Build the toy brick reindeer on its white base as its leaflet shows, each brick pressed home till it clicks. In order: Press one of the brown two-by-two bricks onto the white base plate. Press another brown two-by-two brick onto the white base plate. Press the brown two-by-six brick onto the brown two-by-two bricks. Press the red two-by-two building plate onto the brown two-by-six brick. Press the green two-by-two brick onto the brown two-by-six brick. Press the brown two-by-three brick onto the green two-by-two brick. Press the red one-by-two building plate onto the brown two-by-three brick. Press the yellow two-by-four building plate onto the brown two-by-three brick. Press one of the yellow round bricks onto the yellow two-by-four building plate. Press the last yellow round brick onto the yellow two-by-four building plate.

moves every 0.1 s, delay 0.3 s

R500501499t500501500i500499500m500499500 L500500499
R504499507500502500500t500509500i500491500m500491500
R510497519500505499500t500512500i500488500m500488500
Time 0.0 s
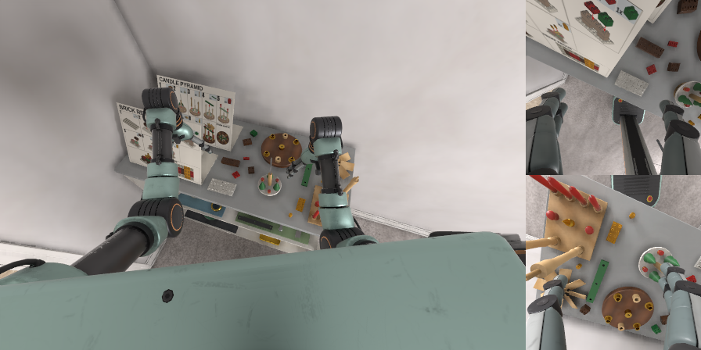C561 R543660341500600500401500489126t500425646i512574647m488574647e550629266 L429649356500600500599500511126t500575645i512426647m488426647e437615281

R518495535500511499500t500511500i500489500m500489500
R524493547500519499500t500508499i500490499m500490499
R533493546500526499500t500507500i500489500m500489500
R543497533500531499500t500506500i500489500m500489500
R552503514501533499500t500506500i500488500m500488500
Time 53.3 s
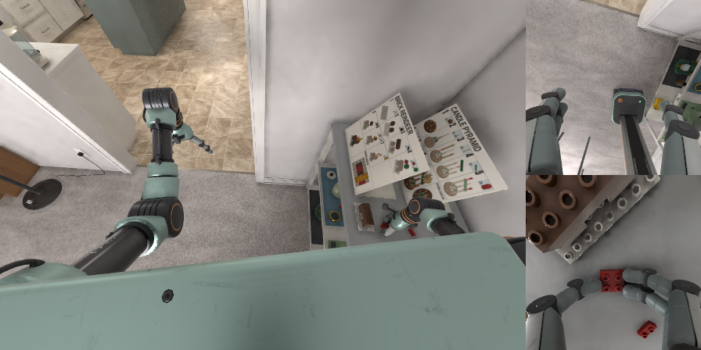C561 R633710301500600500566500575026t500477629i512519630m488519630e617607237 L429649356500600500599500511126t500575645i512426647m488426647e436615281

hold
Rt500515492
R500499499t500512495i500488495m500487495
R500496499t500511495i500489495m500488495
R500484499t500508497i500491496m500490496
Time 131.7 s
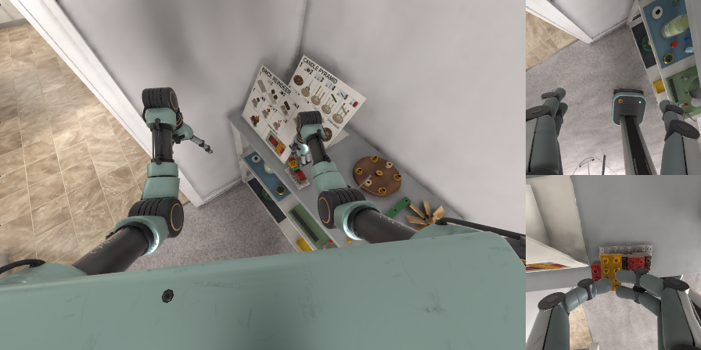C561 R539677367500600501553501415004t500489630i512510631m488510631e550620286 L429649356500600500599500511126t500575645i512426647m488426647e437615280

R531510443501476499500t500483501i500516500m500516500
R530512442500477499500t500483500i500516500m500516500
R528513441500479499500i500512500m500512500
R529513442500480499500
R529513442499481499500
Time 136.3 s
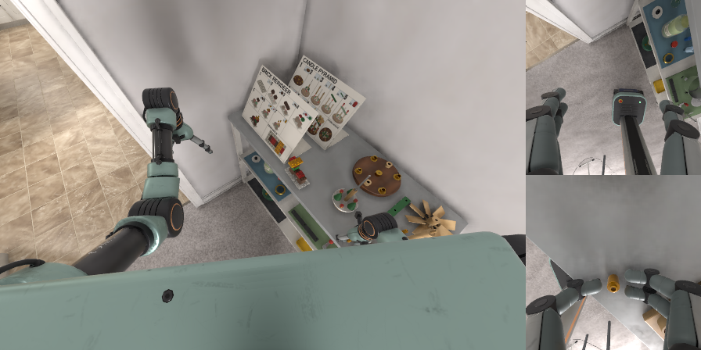C561 R588706286500600500600500498027t500478629i512521630m488521631e602614216 L429649356500600500599500511126t500575645i512426647m488426647e436615281

Rt500503500i500495500m500495500
Ri500495500m500495500
Rt500503500i500495500m500495500
Rt500504500i500495500m500495500
Rt500504500i500495500m500495500
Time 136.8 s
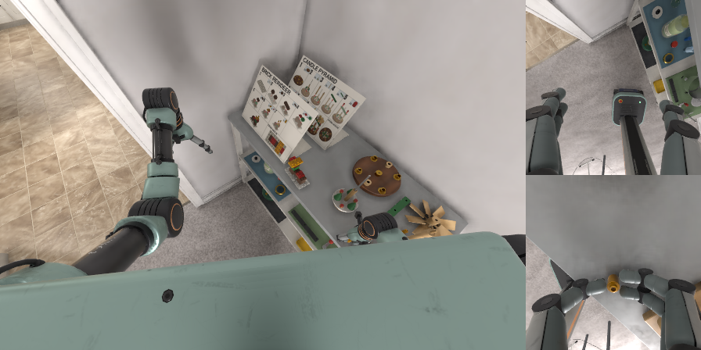C561 R588706286500600500600500498013t500484630i512514630m488513631e602614216 L429649356500600500599500511126t500575645i512426647m488426647e436615281

Rt500499500i500495500m500500499
Rt500501499i500499500m500498499
R500501499t500504497i500498498m500497498
Rm500496498
Ri500498498
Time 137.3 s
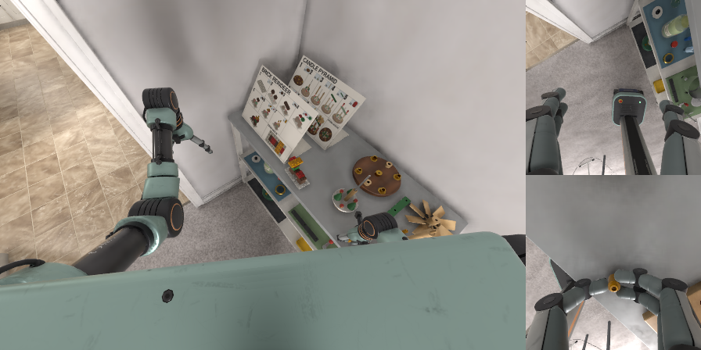C561 R588706286500600500600500498008t500485630i512509631m488510631e603614216 L429649356500600500599500511126t500575645i512426647m488426647e436615281

Rt500504498i500497498m500495498
hold
R500500499
R500497499
R500493499
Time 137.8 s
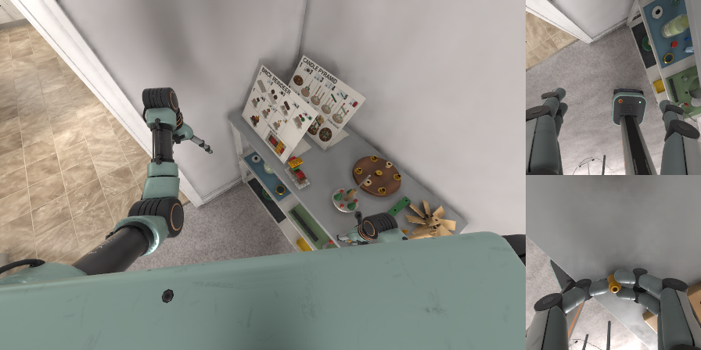C561 R589706286500600500600500498006t500486629i512509630m488510631e603614215 L429649356500600500599500511126t500575645i512426647m488426647e436615281

R500487499
R500483499
R499488499
R499495499
hold
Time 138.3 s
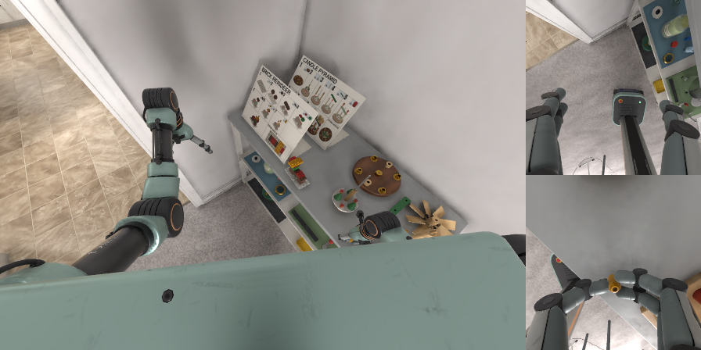C561 R589701286500600500600500498006t500486629i512509630m488510631e607611215 L429649356500600500599500511126t500575645i512426647m488426647e436615281

hold
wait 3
R492491505501494500500
R483482513502487499500
R472478525502479498500
R465480535502473497500
